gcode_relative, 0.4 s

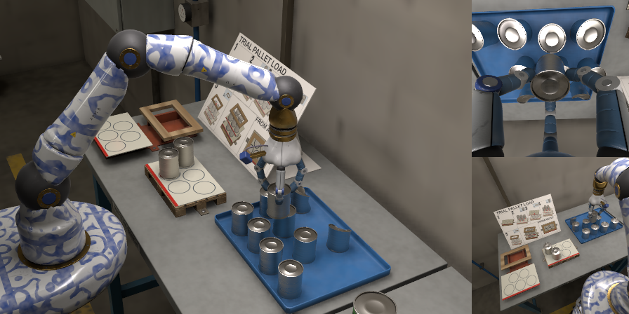R 553 -152 158, 0 0 -100, 53 85 0, 48, tips 0 -33 146, 28 17 146, -27 16 145. Base. Camera -111 -1189 1048, 39 74 -55, 89 -46 1

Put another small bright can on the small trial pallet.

G91 G1 X-20.7 Y89.2 Z-4.1 A0.0 B0.3 C0.5 S33.7
